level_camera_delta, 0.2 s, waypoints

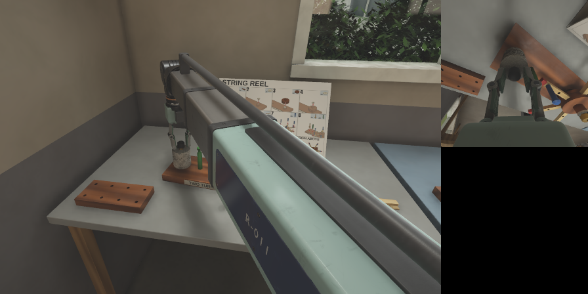R -131 379 701, 0 100 0, 93 0 37, 35. Base. Camera 494, 0 49 87, 100 0 0

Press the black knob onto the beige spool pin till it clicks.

R500481500500500500506 B500500500
